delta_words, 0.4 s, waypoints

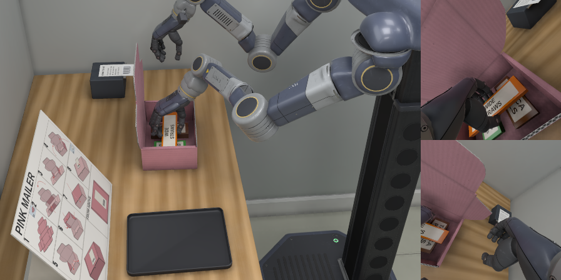R -121 889 1586, 15 99 1, -98 14 14, 33, tips 15 23 124, 21 71 125, 4 70 125, -12 71 121, -27 74 109. L -116 1033 1398, 1 99 -13, 100 -1 -1, 39, tips 14 -19 124, 21 -74 125, 4 -73 126, -12 -71 122, -27 -90 109. Base. Camera 1080, 0 61 79, 100 -1 0

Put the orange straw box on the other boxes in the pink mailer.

R left 9 up 90 near 15 tipaway 0 open 1t500500500l500500500 L up 11 tipaway 0 open 4t500503500i500498500m500498500r500497500l500498499
